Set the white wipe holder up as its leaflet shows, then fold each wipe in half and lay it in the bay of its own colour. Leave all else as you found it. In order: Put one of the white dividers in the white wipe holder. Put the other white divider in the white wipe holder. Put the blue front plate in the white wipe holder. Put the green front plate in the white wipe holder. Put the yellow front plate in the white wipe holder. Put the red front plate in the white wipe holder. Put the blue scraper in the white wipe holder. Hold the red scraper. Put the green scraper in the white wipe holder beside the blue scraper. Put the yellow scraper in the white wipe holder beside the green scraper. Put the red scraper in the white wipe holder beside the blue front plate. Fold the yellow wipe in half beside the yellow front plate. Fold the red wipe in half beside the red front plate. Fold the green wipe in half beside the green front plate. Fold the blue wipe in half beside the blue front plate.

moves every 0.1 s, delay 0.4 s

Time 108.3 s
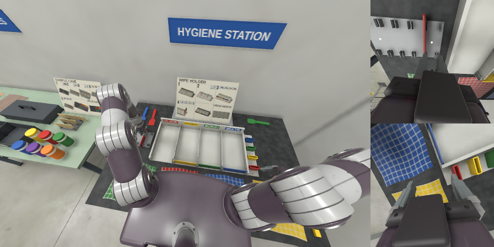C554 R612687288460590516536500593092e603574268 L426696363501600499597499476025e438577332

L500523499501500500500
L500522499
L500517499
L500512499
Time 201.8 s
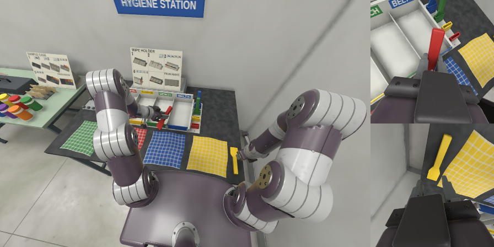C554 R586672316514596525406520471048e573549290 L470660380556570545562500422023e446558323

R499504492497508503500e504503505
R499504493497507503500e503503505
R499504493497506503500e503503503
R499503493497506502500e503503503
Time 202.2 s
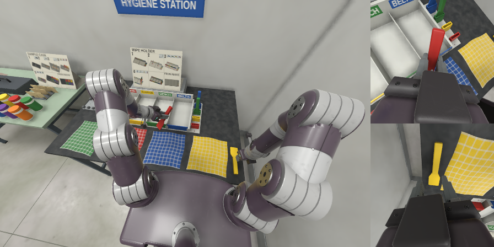C554 R586675313510598517401511490048e574550291 L470660380556570545562500422023e446558323

R499503493497505502500e502503503
R499504493497505502500e502503503
R499504494497505502500e502503502
R499503494497504502500e502503502
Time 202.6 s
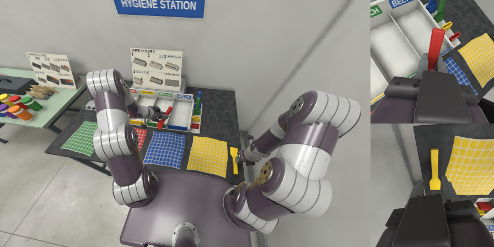C554 R586678309506599511400506503048e576552292 L470661380556570545562500422023e446558324

R499503494498504502500
R499503495498504502500
R499503495498503502500
R499502495498502501500e505502507 Le500500499
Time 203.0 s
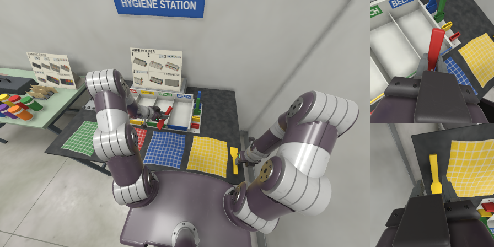C554 R585679307504600506401503510048e577553293 L470660380556570545562500422023e446558324

R499502495498501501500
R499503496
R500502497
R500500498500501500500
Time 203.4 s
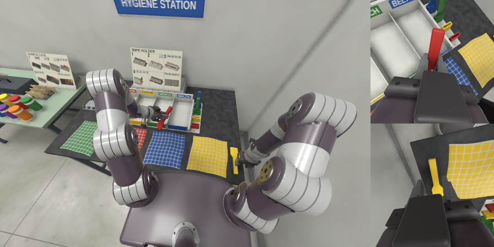C554 R585680305501600502401501515048e578555293 L470660380556570545562500422023e446558323

hold
R500499499500500500500
hold
hold
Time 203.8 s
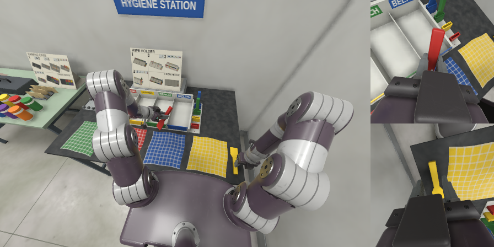C554 R584682304500600500401500516048e579556296 L470661380556570545562500422023e446559323

R498507497e499508500 Le500500501
R497515496500500500497e498516499 Le500500502
R495523495e496524497 Le500500502
R495528495500499500500
R496528495e496529495 Le500500502
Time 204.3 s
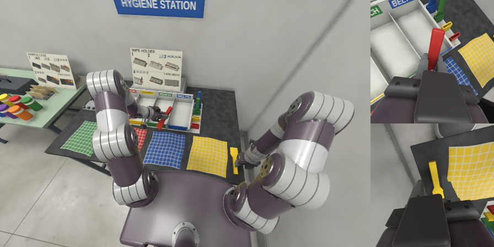C554 R584682304500600500401500517048e580556296 L470661380556570545562500422023e446559323

R498525497500500500497e495526492 Le500500503
R499518498e497520494 Le500500503
R499512499
R500506499
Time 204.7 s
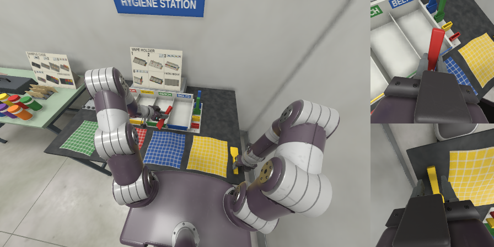C554 R583690303500600500401500516045e579564296 L470659380556570545562500422023e446557324

hold
hold
hold
Re495501492
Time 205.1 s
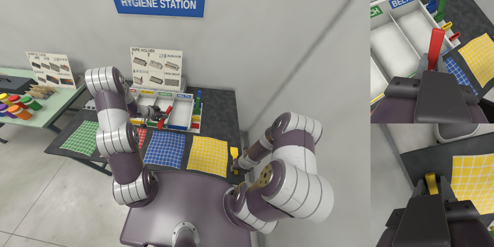C554 R582699302500600499401500516042e578573295 L470659380556570545562500422023e446557325

R500501500e495502491 Le500499500
R500502500
R500502500501500500500
R500502500
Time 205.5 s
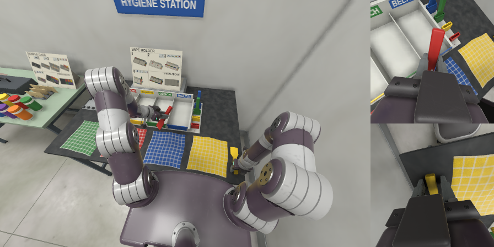C554 R582700302500600499401500516042e578573295 L470660380556570545562500422023e446557324

R500502500
R500502499
hold
hold
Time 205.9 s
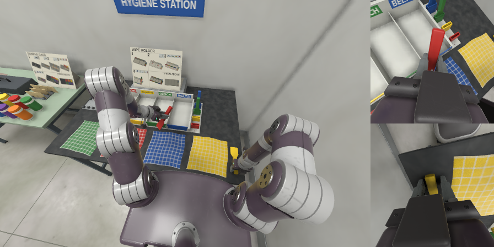C554 R582700302500600500401500516042e577574294 L470660380556570545562500422023e446557325

hold
hold
hold
hold
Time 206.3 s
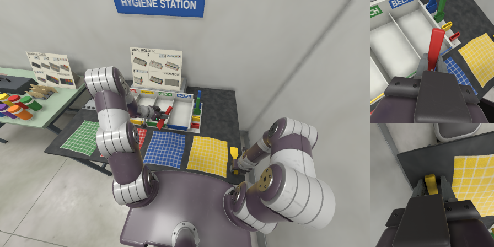C554 R582702302500600500401500516042e577575292 L470660380556570545562500422023e446557325

hold
R499500499500500500486
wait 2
R501499499
R501499499500500500486
R500499499
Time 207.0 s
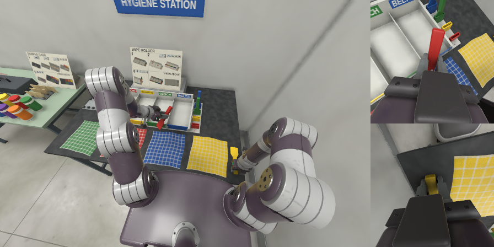C554 R582702302500600500401500516028e577575292 L470660380556570545562500422023e446557325

hold
hold
hold
hold
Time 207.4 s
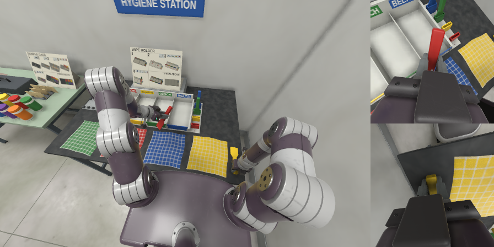C554 R582702302500600500401500516023e577575293 L470660380556570545562500422023e446557325

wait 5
R501495501503499499500
R502490503505498497500
R502488503505497497500
R502488504505496497500e491492484 Le499500500
R502488505505495497500e490494481
R502488505506495497500e490494481
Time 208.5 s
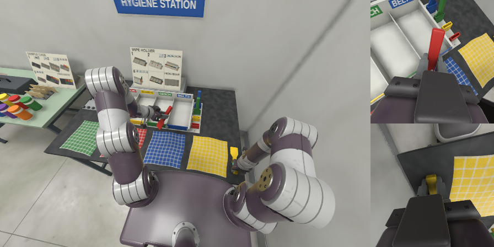C554 R582702302500600500401500516023e576575291 L470660380556570545562500422023e446557324

R503488506506495496500e489495481 Le500501500
R503488507506494496500e491495484
R503487508505492496500
R503487508505491496500
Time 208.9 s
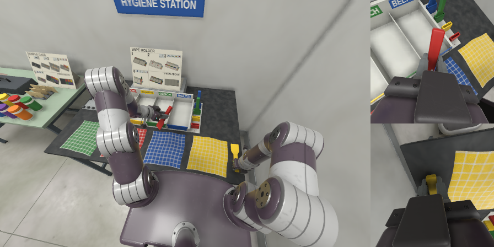C554 R583696305505599509401504510023e572571285 L470659380556570545562500422023e446557325

R503486509505489495500
R503486510505488494500e500489502
R503486511505487494500e501489505 Le499498502
R504486511505486493500e501490504 Le500499500
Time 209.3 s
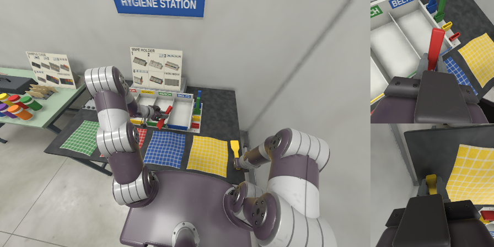C554 R584691307509598517400509503023e568568278 L470659380556570545562500422023e446557325

R504486511505486493500e500491502 Le500501498
R504485512504485492500e500491503 Le500500498
R504486512504484491500e500491504 Le500500498
R504486513504484491500e500492503
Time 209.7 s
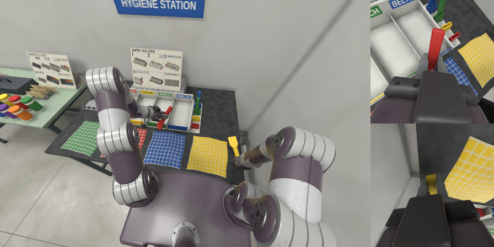C554 R586687312514596525402517488023e568565278 L470660380556569545562500422023e446557325

R503486513504485491500e501493504 Le500500500
R503486513503485490500e501493505 Le500500499
R503487513503485490500e501494505 Le500501498
R504487513504485490500e501494504
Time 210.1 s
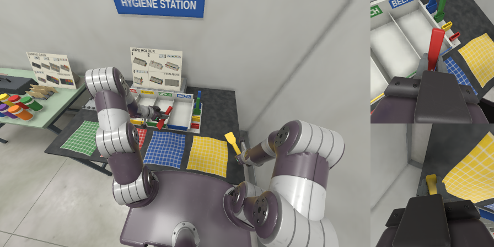C554 R587680317518592536411531466023e568560279 L470660380556570545562500422023e446557325

R504487513504485490500e502495505 Le500500500
R503488512503486490500e502495507 Le500500499
R502488512503487490500e502496507 Le500501498
R502488512504487489500e501497505
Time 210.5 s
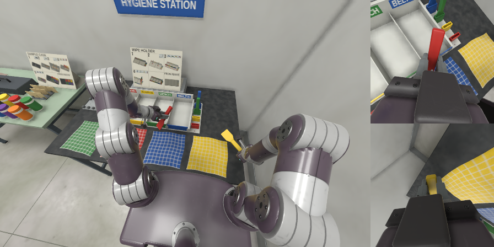C554 R589674323522587544426544449023e568557281 L470660380556570545562500422023e446557324

R502489512504487489500e500498503
R501488512504488489500e501498505 Le500500500
R500488512503488489500e501498506 Le500501499
R500489512503488489500e499499503
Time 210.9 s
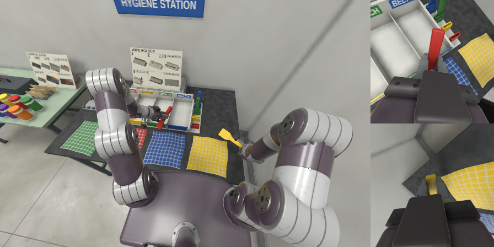C554 R590669329525581553446557438023e569555283 L470660380556570545562500422023e446558324

R499489512504488489500e498501501
R498489512504488489500e499501501
R498489512504488489500
R498489513503489488500
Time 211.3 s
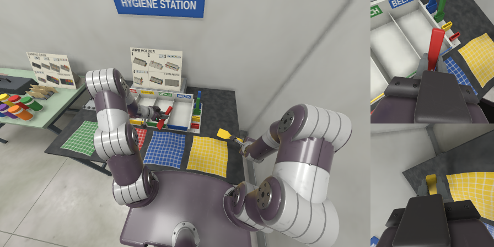C554 R591665334527574561468567433023e569554285 L470660380556570545562500422023e446558324

R498490513503489488500
R497490513504489488500
R496490513504489488500
R496491513504490487500
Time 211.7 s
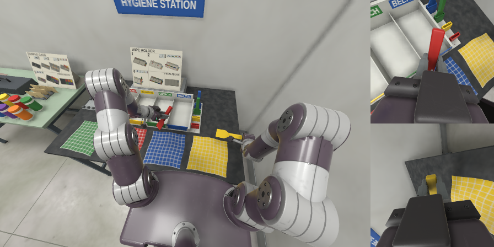C554 R590660340527567569492573433023e568554286 L470660380556570545562500422023e446558324

R496492513503491487500
R496492514503491487500
R495491515504491487500
R493492515504491487500
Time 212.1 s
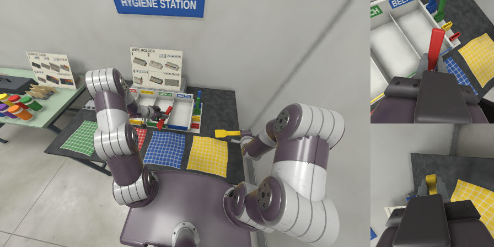C554 R589657345527560576513576436023e567555286 L470660380556570545562500422023e446558324

R491493516503491487500
R488493517503492486500
R485492518504492486500
R483492519504492486500
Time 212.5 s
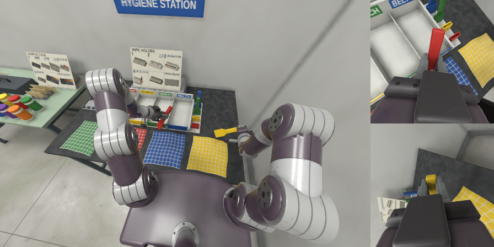C554 R587654351527551582536573442023e566558289 L470660380556570545562500422023e446558324

R481493519503493485500
R479493520503494485500
R477493520504494485500
R476493520504493486500
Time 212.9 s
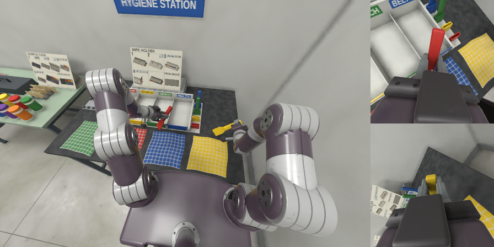C554 R582650360526540588559565452023e563560292 L470660380556570545562500422023e446558324

R475494520503494486500
R475494520503495486500
R474495519503495487500
R474495519504495488500
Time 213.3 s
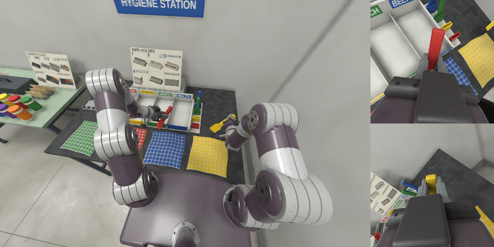C554 R575648368526532591574554460023e557564297 L470660380556570545562500422023e446557323

R475496518504496489500
R475496517503496489500
R475497516503496490500
R474498516503496491500
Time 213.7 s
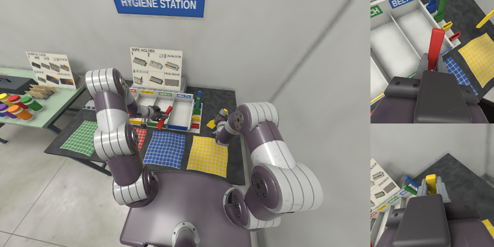C554 R564646377524522594587538469023e550568301 L470660380556570545562500422023e447557323

R472498517503496491500
R469498517503496491500
R469498517504496492500
R470499516504496492500
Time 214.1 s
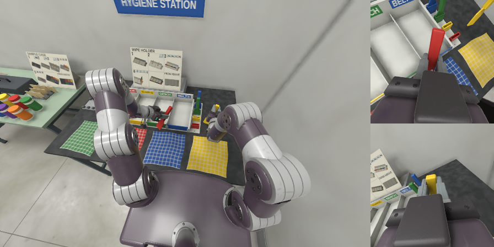C554 R552645386522513597594523476023e544573305 L470660380556570545562500422023e447557323

R473499513503497493500
R477499511502497494500
R483499508501498496500
R489500504501499498500
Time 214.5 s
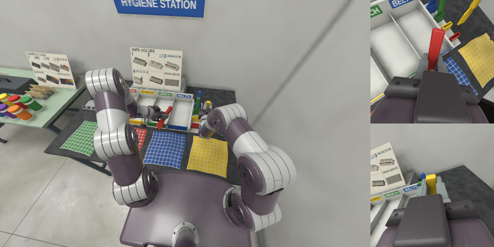C554 R541644393518507598597512481023e537579309 L470660380556570545562500422023e447557323

R492501502501499499500
R494501502501499499500
R496502501500500499500
R497503500500500499500
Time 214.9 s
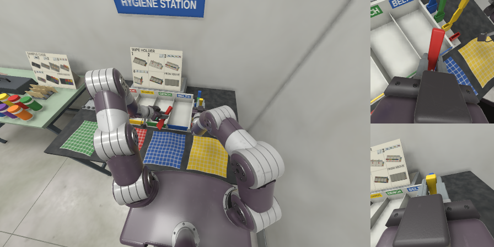C555 R530644399515501599599503485023e532583311 L470660380556570545562500422023e447557323

R498504500
R499503499
R500501499
hold
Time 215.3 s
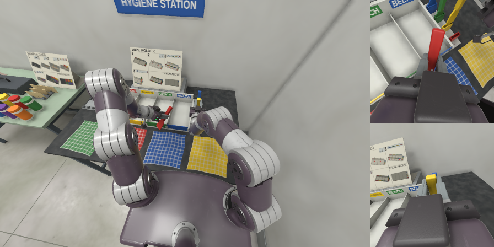C555 R526645401514500599599501486023e530585311 L470660380556570545562500422023e447557323

hold
hold
R501499499500500499500
hold
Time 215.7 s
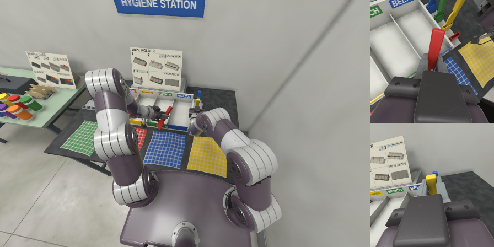C555 R525647401514500599599500486023e530587312 L471660380556570545562500422023e447557323

R502500500
R503501501
R503501502
R503502502
R502503500
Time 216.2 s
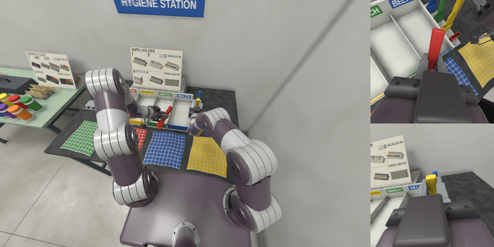C554 R525647401514500599599499486023e530587312 L471660380556570545562500422023e447557323

R501504499
R501504499
R501504499
R501504499
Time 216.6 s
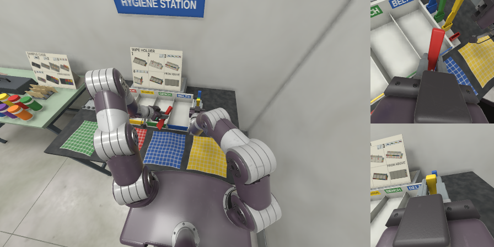C555 R526648402514500599599499486023e530588313 L470660380556570545562500422023e447557323

R501505498
R501505499
R501505499
R501504499
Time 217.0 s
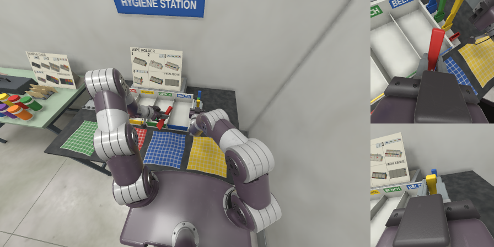C554 R526650402514500599599499486023e530590314 L470660380556570545562500422023e447557323

R501504499
R501504499
R501504499
R501505499
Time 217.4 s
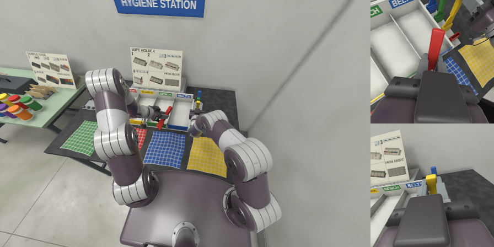C554 R526653402514500599599500486023e530592314 L471660380556570545562500422023e447557323

R501504499
R500504499
R500505499
R501505499
